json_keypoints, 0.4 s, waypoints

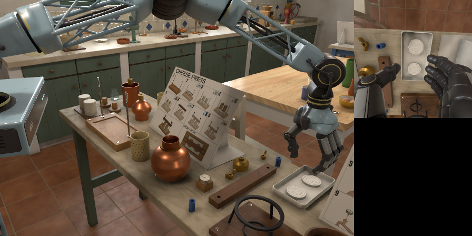R 934 -124 110, 4 0 -100, 38 -92 2, 63, tips 0 -44 176, 30 43 178, 0 43 178, -30 43 178. Camera 336 -713 580, 26 87 -42, 96 -28 0
{"arm": {"points": [930.1, -123.3, 230.2, 918.5, -85.3, 109.5, 950.2, -162.2, 111.0], "thumb": [0.0, -43.9, 176.2], "index": [30.3, 42.6, 177.9], "middle": [0.0, 42.7, 178.3], "ring": [-30.3, 42.7, 178.4]}}

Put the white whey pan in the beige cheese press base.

{"arm": {"points": [930.2, -126.5, 216.5, 910.9, -71.9, 95.8, 956.0, -181.4, 97.2], "thumb": [0.0, -63.1, 176.2], "index": [30.3, 60.8, 178.0], "middle": [0.0, 61.5, 178.4], "ring": [-30.3, 61.2, 178.5]}}
